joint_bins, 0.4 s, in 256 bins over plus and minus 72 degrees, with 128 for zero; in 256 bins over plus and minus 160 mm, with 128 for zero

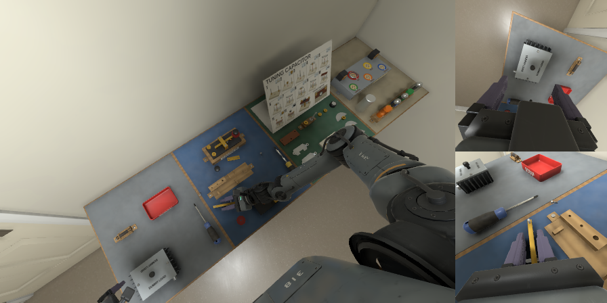R joints 31 38 -113 79 21 4 -137, 299 -86 21, 33 72 -61, 91 -42 0, 25. L joints -33 -3 8 134 55 -100 35, 221 325 219, 11 -9 -99, 99 14 10, 94. Torso joints 650. Base. Head -36 69. Camera 205 -33 955, 29 -22 -93, -59 -81 0

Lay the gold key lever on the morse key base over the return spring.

128 128 128 128 128 128 128 1 128 128 128 128 128 128 128 255 128 128 128 128 128 128
